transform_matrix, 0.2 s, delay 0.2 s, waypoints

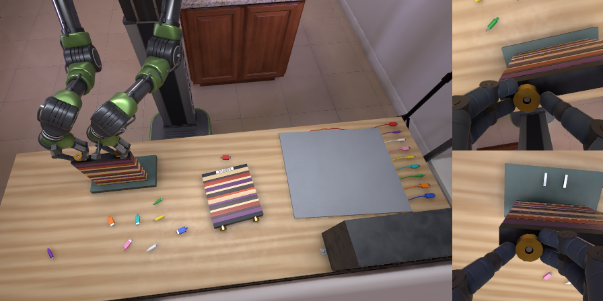R 640 -204 1134, 0 1 -100, -22 98 1, 24, tips 0 -21 145, 12 20 147, -12 20 146. L 633 -64 1134, 0 0 -100, -25 -97 0, 23, tips 0 21 144, 12 -18 146, -12 -20 146. Base. Camera 1074 296 1923, -47 3 -88, 7 100 0
right matrix: -0.977 -0.215 -0.003 0.640 -0.215 0.977 0.008 -0.204 0.001 0.008 -1.000 1.134; gripper: 0.024; thumb: 0.000 -0.021 0.145; index: 0.012 0.020 0.147; middle: -0.012 0.020 0.146
left matrix: 0.967 -0.255 -0.004 0.633 -0.255 -0.967 0.001 -0.064 -0.004 0.000 -1.000 1.134; gripper: 0.023; thumb: 0.000 0.021 0.144; index: 0.012 -0.018 0.146; middle: -0.012 -0.020 0.146
base: 0.000 0.000 0.000

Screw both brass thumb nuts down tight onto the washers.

right matrix: -0.391 -0.920 -0.001 0.640 -0.920 0.391 0.003 -0.203 -0.003 0.002 -1.000 1.133; thumb: 0.000 -0.020 0.144; index: 0.012 0.021 0.146
left matrix: 0.770 0.638 -0.004 0.634 0.638 -0.770 0.004 -0.064 -0.001 -0.006 -1.000 1.134; gripper: 0.022; thumb: 0.000 0.019 0.144; middle: -0.012 -0.019 0.145
